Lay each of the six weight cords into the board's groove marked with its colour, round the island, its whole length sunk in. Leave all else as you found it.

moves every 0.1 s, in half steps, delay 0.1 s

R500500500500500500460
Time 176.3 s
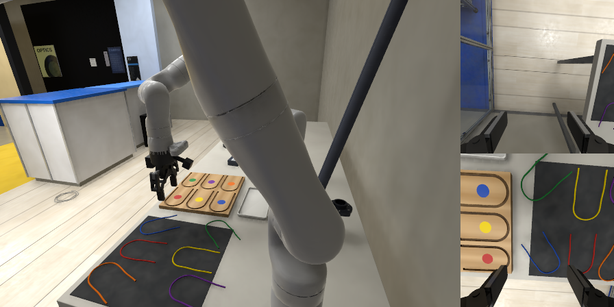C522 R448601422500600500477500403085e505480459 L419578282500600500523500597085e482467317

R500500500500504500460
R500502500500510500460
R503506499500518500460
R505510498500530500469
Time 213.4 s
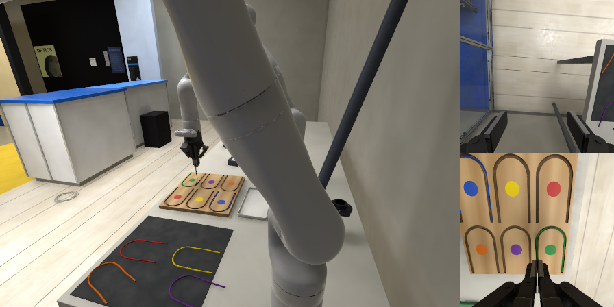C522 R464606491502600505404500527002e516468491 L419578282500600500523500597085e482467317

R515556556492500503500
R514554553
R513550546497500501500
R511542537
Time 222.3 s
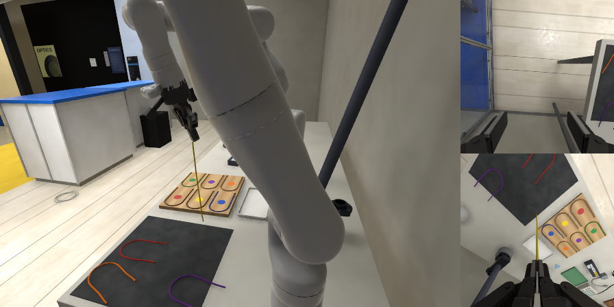C522 R474550418526595516445500584002e521477443 L419578282500600500523500597085e482467317

R453502588502468501500
R458508582502468501500
R465520577502468501500
R473526574502468501500
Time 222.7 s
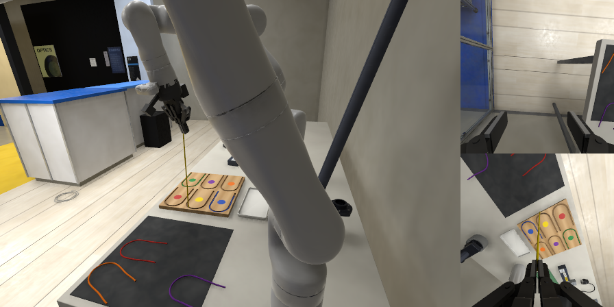C522 R464551437521595523426500568002e517474453 L419578282500600500523500597085e482467317

R481526573500468500500
R487522574499468502500
R496514573501468503500
R503504568501468503500
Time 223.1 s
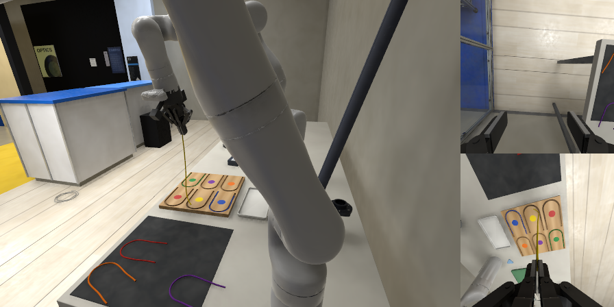C522 R460557454515595527412501548002e519471461 L419578282500600500523500597085e482467317

R507500568500474500500
R509500569500480500500
R511500565500486500500
R512498557500490500500
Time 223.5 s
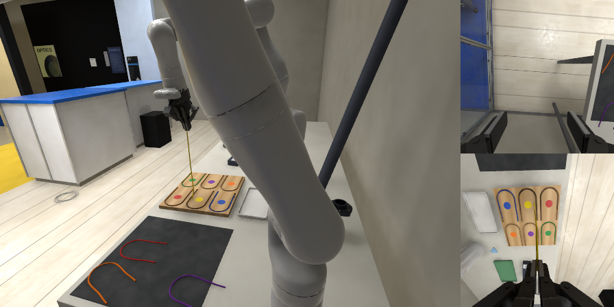C522 R462557469510595529405500530002e526465469 L419578282500600500523500597085e482467317

R513496546
R513494533
R512494521
R508494511
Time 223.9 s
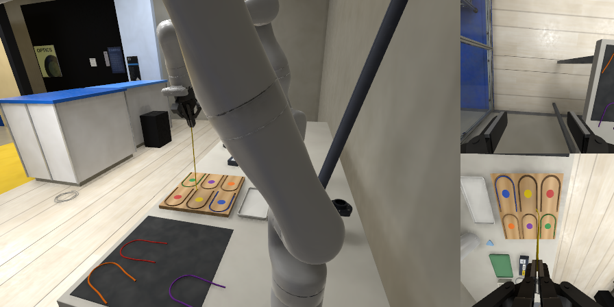C522 R464556478509595529404500527002e531462474 L419578282500600500523500597085e482467317

R505496504
hold
hold
hold
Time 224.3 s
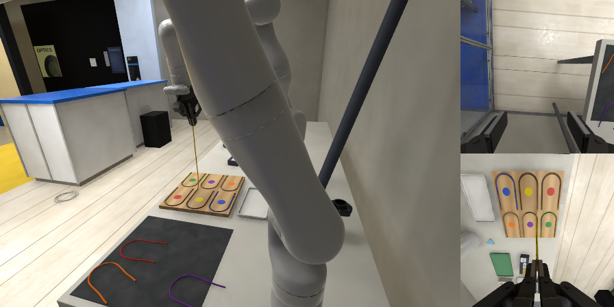C522 R465556479509595530404500527002e532462475 L419578282500600500523500597085e482467317

hold
hold
hold
hold
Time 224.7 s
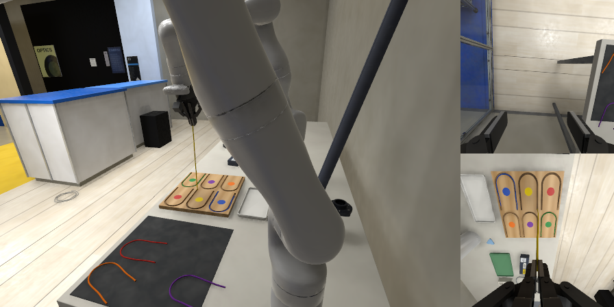C522 R465556479509595530404500528002e532462475 L419578282500600500523500597085e482467317

hold
hold
R496498489
R494498480
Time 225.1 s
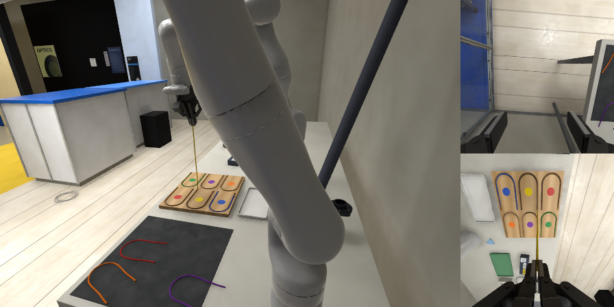C522 R465555479509595530404500528002e532462475 L419578282500600500523500597085e482467317

R492500472
R491504469
R492512465
R491520464
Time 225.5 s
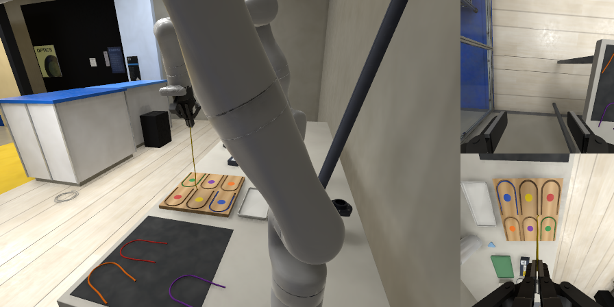C522 R463556472509595530404500528002e530463473 L419578282500600500523500597085e482467317

R489532463
R489540459499500502500e482512473
R487548454496500503500e481514471
R487554449495498502500
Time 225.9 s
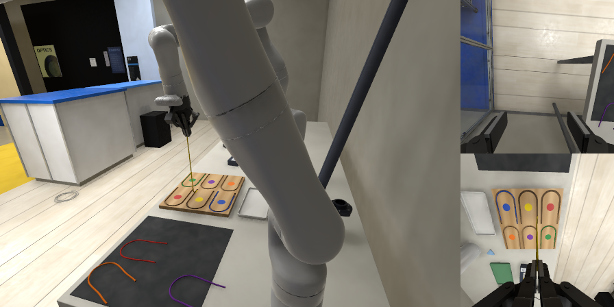C522 R461563463508595529404500528002e525466468 L419578282500600500523500597085e482467317

R486558447493498501500
R487558445492500503500
R491558445489500504500
R500558445489500504500
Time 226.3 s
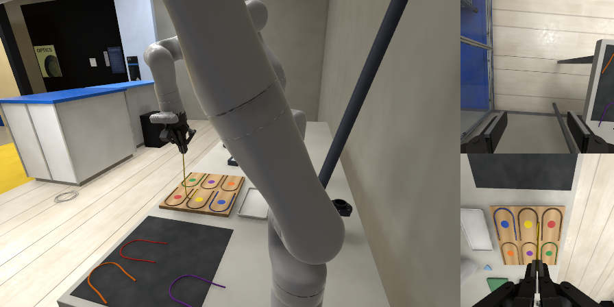C522 R458576452507597525404500527002e520470462 L419578282500600500523500597085e482467317

R518556449488500506500
R536558457487500505500
R550556475487500505500
R557556492487500505500
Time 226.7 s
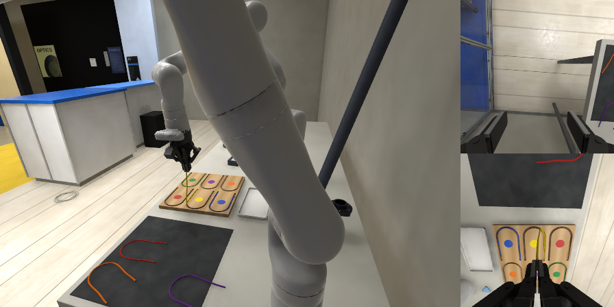C522 R463589441505599516404500527002e519471460 L419578282500600500523500597085e482467317

R559556511485500504500
R551554531487500505500
R537556549488500503500
R523556553489500504500
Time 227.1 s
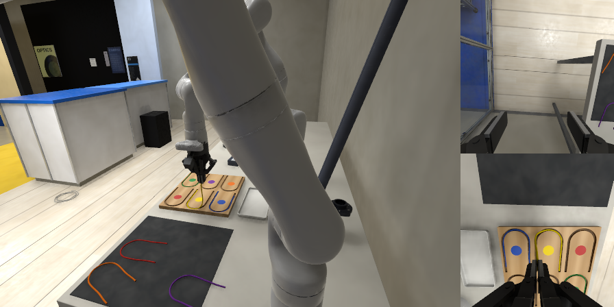C522 R475602445502600507404500527002e523468464 L419578282500600500523500597085e482467317

R517556557492500503500
R515556556493500501500
R514554553495500502500
R512550548
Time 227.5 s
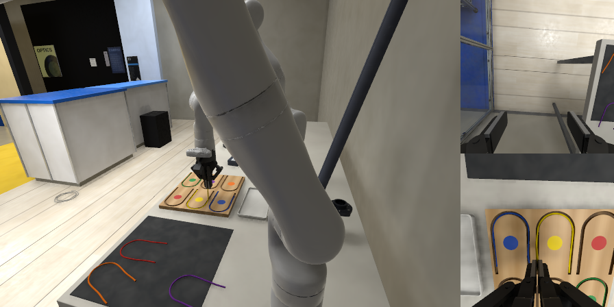C522 R478615457501600501404500527002e518468471 L419578282500600500523500597085e482467317

R510540538497500501500e472514511
R508532528e477512507
R505522518e482510505
R504514511e488506503
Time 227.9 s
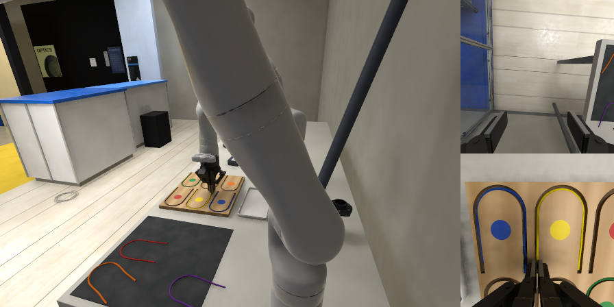C522 R481624465500600500404500527002e512471474 L419578282500600500523500597085e482467317

R500504504e497502501
Re498500499
hold
hold
hold
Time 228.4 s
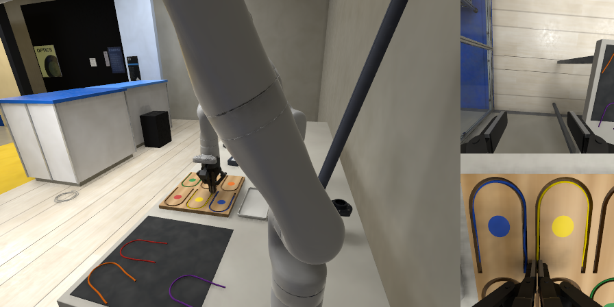C522 R481625466500600500404500527002e510472474 L419578282500600500523500597085e482467317

R500500500500500500510
R500500500500500500507
hold
hold
hold
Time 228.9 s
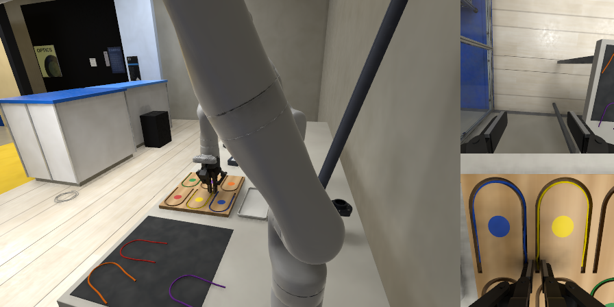C522 R481625466500600500404500527009e510472474 L419578282500600500523500597085e482467317

hold
R500488500500500500508
R498474499
R494458490500506500500
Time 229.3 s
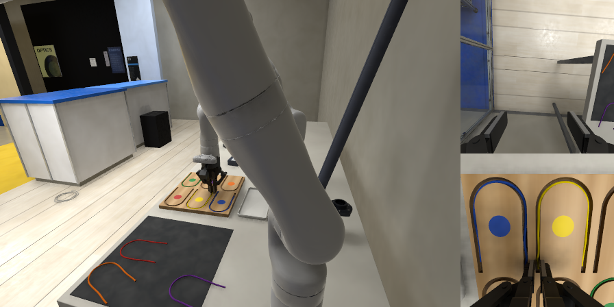C522 R481624466500600500404500527009e511472475 L419578282500600500523500597085e482467317

R490452475500512500500
R481456453500522500500
R476470435501532498500
R471484422501538498500e504512437
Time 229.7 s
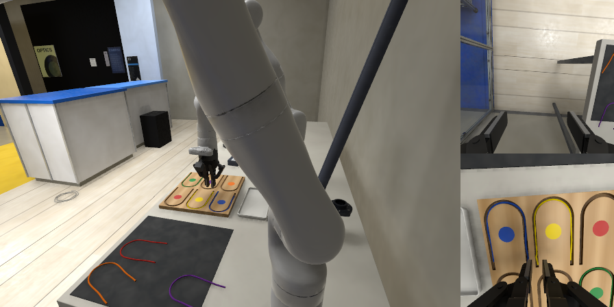C522 R479614460500600499407500536016e519468473 L419578282500600500523500597085e482467317

R468498418501540498500
R466502415500542500500
R467502416502542501500
R467500411502542501500e500530422
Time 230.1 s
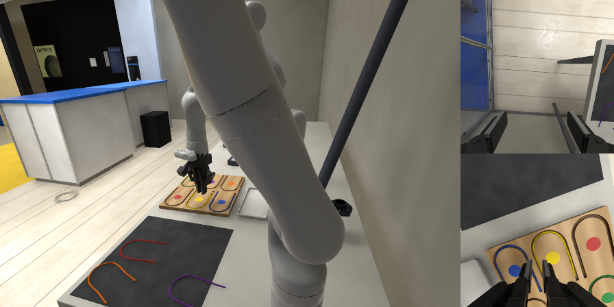C522 R472612443500600500422501563016e518471460 L419578282500600500523500597085e482467317

R463502407500546500500e507540401
R458506393500554500500e516558379
R454510383500558500500e520576366
R454514383499556502500e520590370
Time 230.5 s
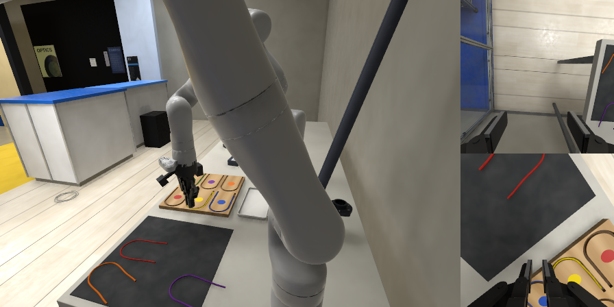C522 R463613421501600500451500587016e519481438 L419578282500600500523500597085e482467317

R455516390499554502500e516600383
R462518399500548500500e512602401
R465518412500544500500e503602419
R466518419499540502500e495598437
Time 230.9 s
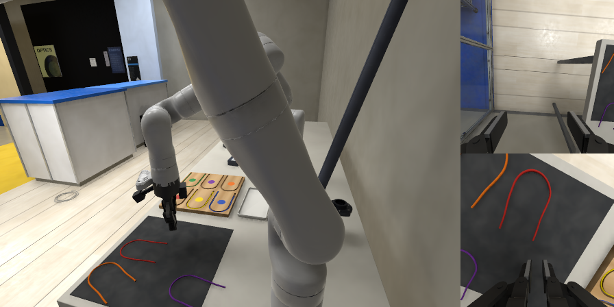C522 R454616397500600500490500599016e523502412 L419578282500600500523500597085e482467317

R467520422499538502500e487594454
R474518439500532500500e483578470
R482516463498520499500e482548487
R486508482497510501500
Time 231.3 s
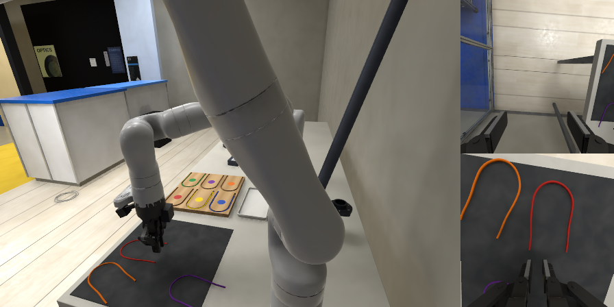C522 R448619380500600501518499598016e521522401 L419578282500600500523500597085e482467317

hold
R496500498
R497500501
hold
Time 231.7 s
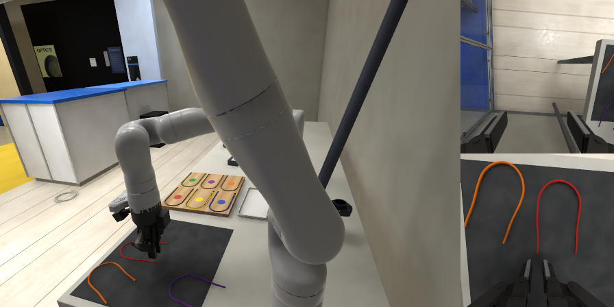C522 R446620378500600500523500597016e520525401 L419578282500600500523500597085e482467317

R499500502500502500500
R497500501
R489506504500504500500
R483516507500508500500
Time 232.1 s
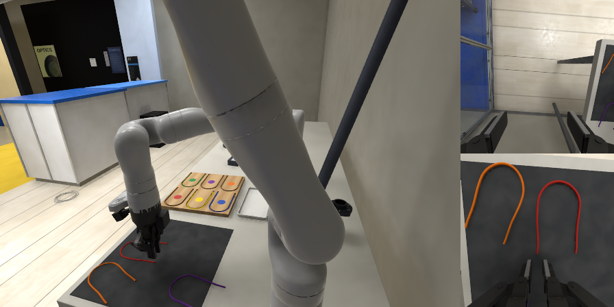C522 R446620378500600500523500597016e520524401 L419578282500600500523500597085e482467317

R485530508500508500500
R490538502500504500500
R496532500
R498520499
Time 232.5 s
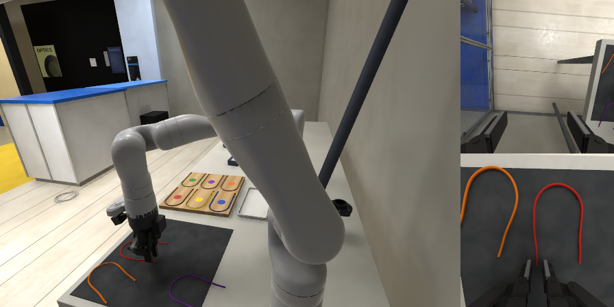C522 R443626379500600500528500596016e516528401 L419578282500600500523500597085e482467317

R498506499
hold
hold
R500504500500500500492
R500504500500500500492
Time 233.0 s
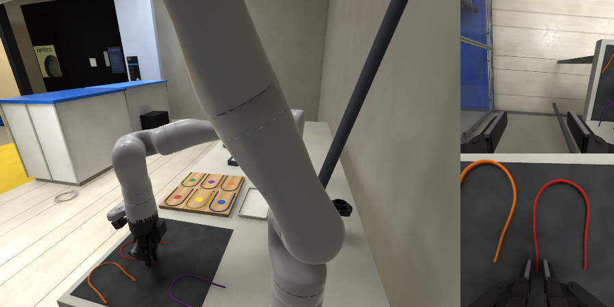C522 R443628379500600500528500596016e516530401 L419578282500600500523500597085e482467317

R500504500500500500492
hold
R502504501500500500494
hold
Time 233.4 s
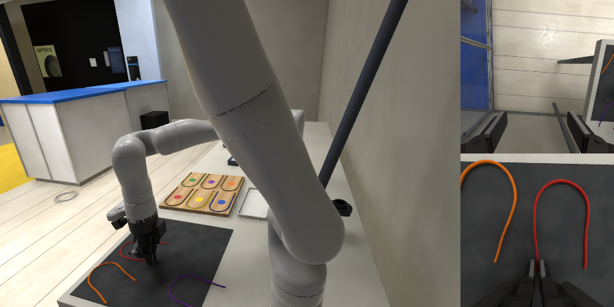C522 R443628379500600500528500596005e516530401 L419578282500600500523500597085e482467317

hold
hold
hold
hold
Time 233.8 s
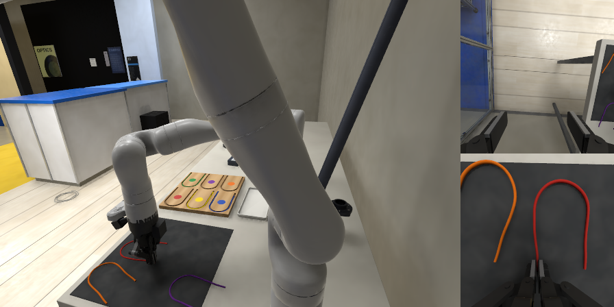C522 R443628379500600500528500596003e516529401 L419578282500600500523500597085e482467317

R502494501
R502478501
R498438499498500499500
R498400499496500498500e499452520
R498376504495500493500e484446532
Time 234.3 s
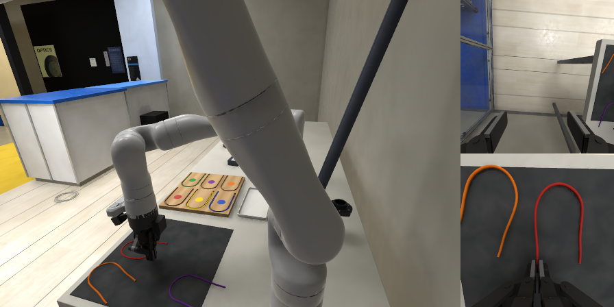C522 R443622379500600499528501596003e516526402 L419578282500600500523500597085e482467317

R502370505491500487500e462448551
R500368513487494481500e445450564
R506368520484488477500e435458575
R512368530482482478500e439460577
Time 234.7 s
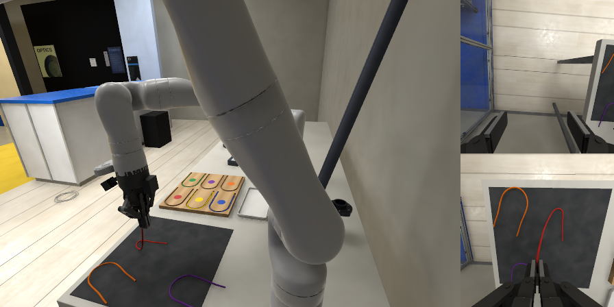C522 R443594380508599493526505596002e511514412 L419578282500600500523500597085e482467317

R515372538484474483500
R517396544487468489500
R519426547493466497500
R519458553497464501500
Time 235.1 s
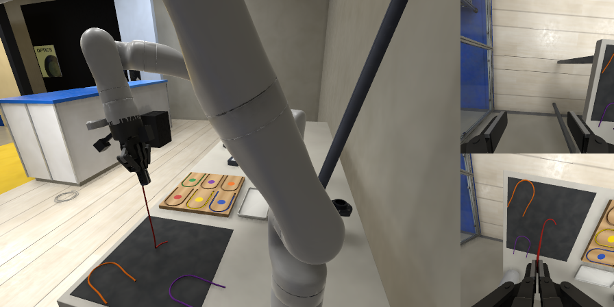C522 R446567388521597485509514599002e502505427 L419578282500600500523500597085e482467317

R517474561503462504500e517460524
R513478566506462505500e516460526
R508468571510462507500
R505464578512462508500
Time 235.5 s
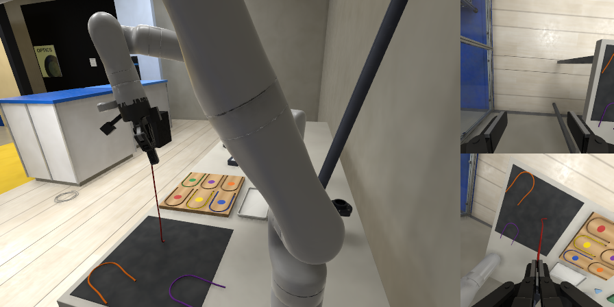C522 R449560401522597491481513597002e505496432 L419578282500600500523500597085e482467317

R504464584514462507500
R503468590517462506500
R504474593519464502500
R502486592519464498500
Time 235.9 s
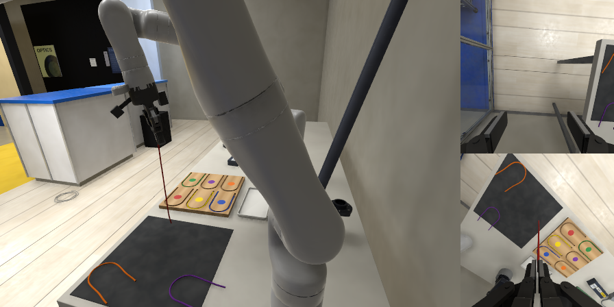C522 R450552419517598506453503588002e511488435 L419578282500600500523500597085e482467317

R500498591516462494500e509480522
R501512585512462493500
R503522581508464493500
R508526575503464493500
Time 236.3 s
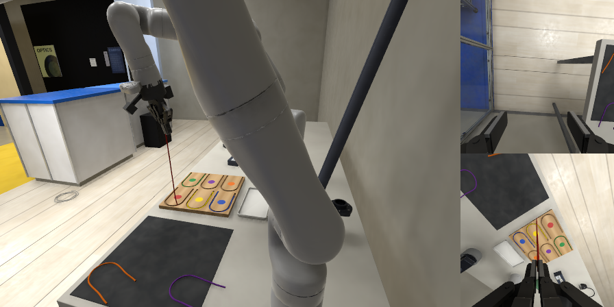C522 R451551439516597521431496572002e514483440 L419578282500600500523500597085e482467317

R514524573503462493500
R519518571502462496500
R522510569501464498500e544462528
R523502567501468498500e545464531
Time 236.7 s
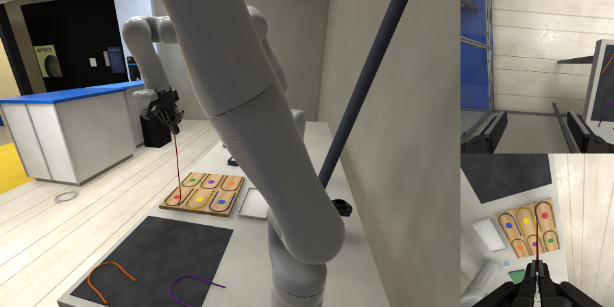C522 R454557455515595527413500549002e520476445 L419578282500600500523500597085e482467317

R524500565501472498500e542466533
R521498561500480500500
R519498558500488500500
R516498550500494500500
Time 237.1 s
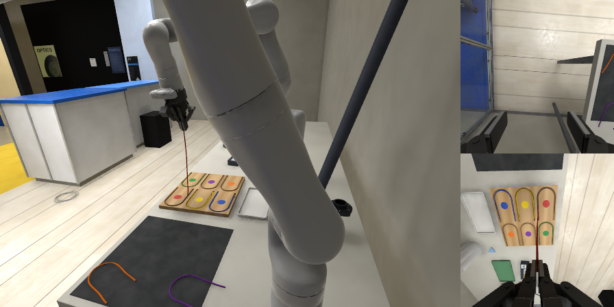C522 R459557470510595529405500530002e528469453 L419578282500600500523500597085e482467317

R511496541
R504494529
R498494517
R497494510
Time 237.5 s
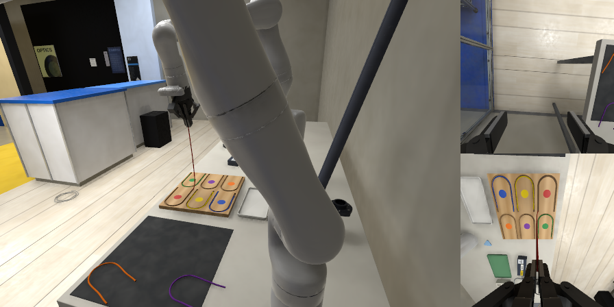C522 R461556479509595529404500527002e531466458 L419578282500600500523500597085e482467317

hold
hold
hold
hold
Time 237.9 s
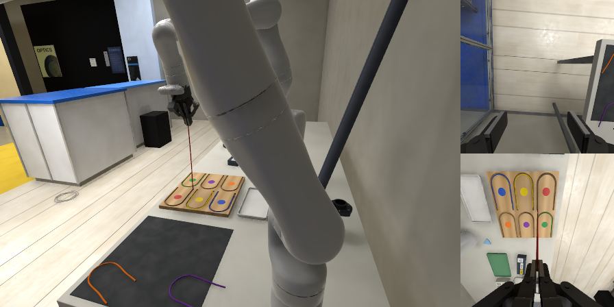C522 R461556480509595529404500528002e531466458 L419578282500600500523500597085e482467317

hold
hold
hold
hold
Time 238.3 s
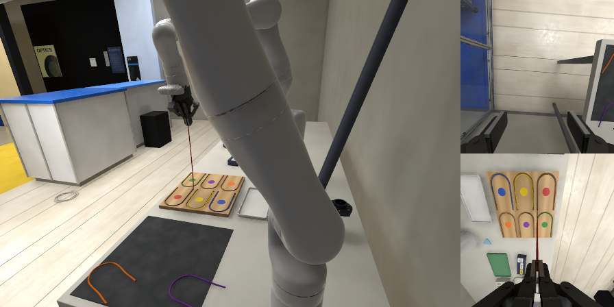C522 R461556480509595529404500528002e531466458 L419578282500600500523500597085e482467317

hold
hold
hold
hold
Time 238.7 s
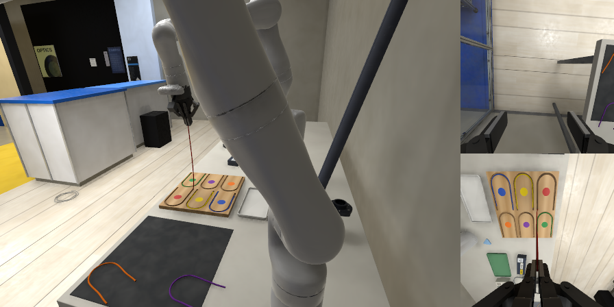C522 R461556480509595529404500528002e531466458 L419578282500600500523500597085e482467317

hold
hold
R499500497
R498498490
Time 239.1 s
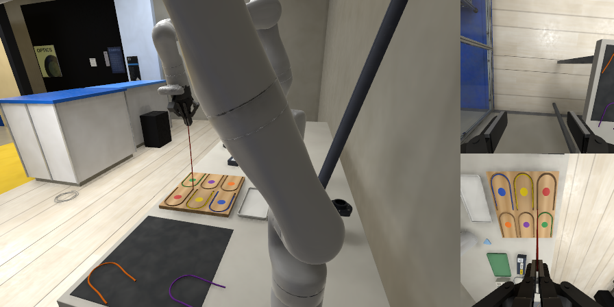C522 R461556480509595529404500528002e531466458 L419578282500600500523500597085e482467317

R494498480
R492500472
R491504469
R491512467
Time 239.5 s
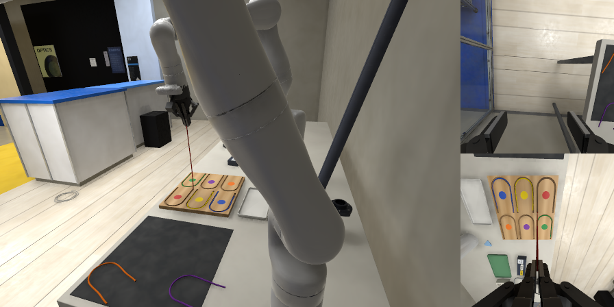C522 R460555476509595529404500527002e530467457 L419578282500600500523500597085e482467317

R491520464
R490532462e490516471
R489540459
R487548454497500501500
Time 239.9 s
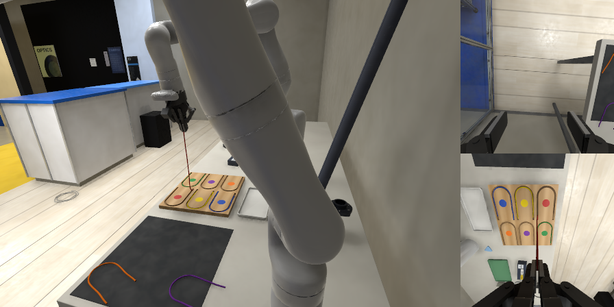C522 R457560468509595529404500528002e527470452 L419578282500600500523500597085e482467317

R487554449495500502500
R486558447494498504500
R483558447492498503500
R479556448489500504500
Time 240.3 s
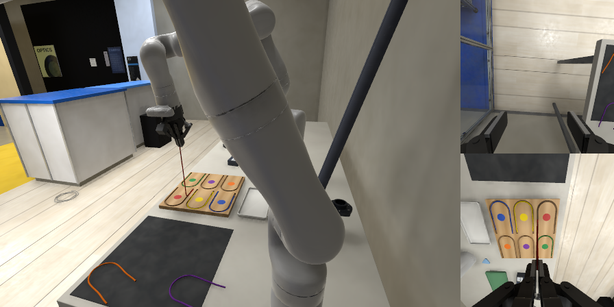C522 R454572458508596527404500527002e523474446 L419578282500600500523500597085e482467317

R471558455489502504500
R458558467487500505500e465528485
R448558484487500505500
R442556505487500505500
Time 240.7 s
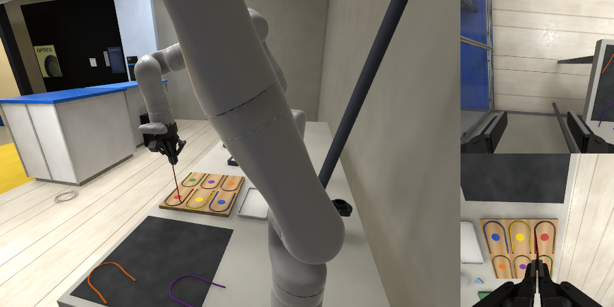C522 R449583448506598521404500527002e517480442 L419578282500600500523500597085e482467317

R444558524487500505500
R456558541487500505500
R471558555487500505500
R491558560487500505500
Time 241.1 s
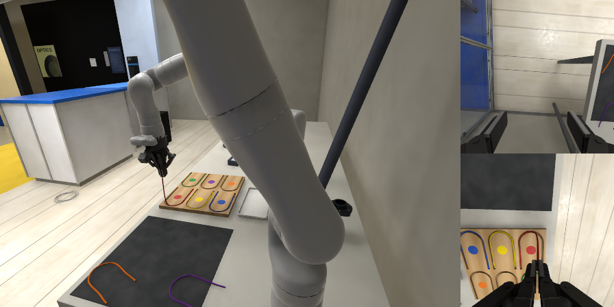C522 R437597451503599511404500527002e506486445 L419578282500600500523500597085e482467317

R506556561489500504500
R514554558491500505500e486496533
R517556557494500504500
R519556553495500502500
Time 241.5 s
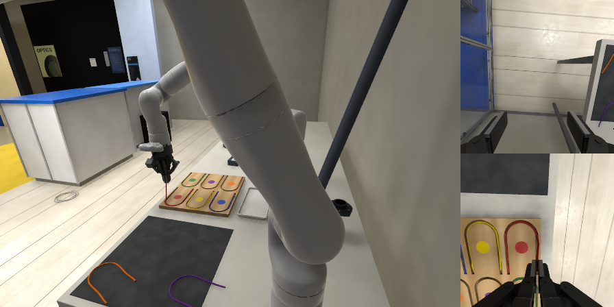C522 R437610464501600503404500527002e500486454 L419578282500600500523500597085e482467317

R515550547
R510540538
R508532528
R506522520
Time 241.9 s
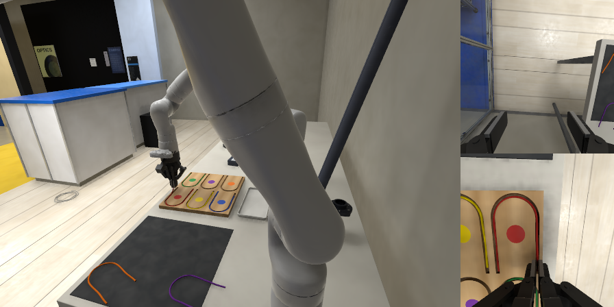C522 R440621474500600500404500527002e496488460 L419578282500600500523500597085e482467317

R504514511
hold
hold
hold
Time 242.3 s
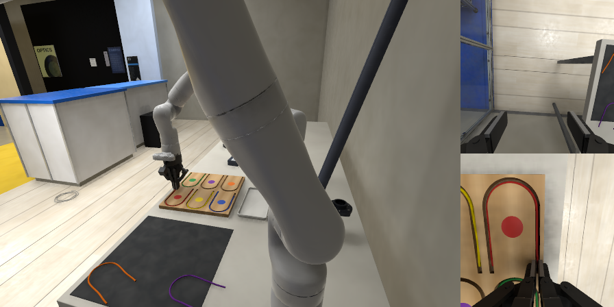C522 R441625477500600500404500527002e494489462 L419578282500600500523500597085e482467317

hold
hold
R500500500500500500506
hold
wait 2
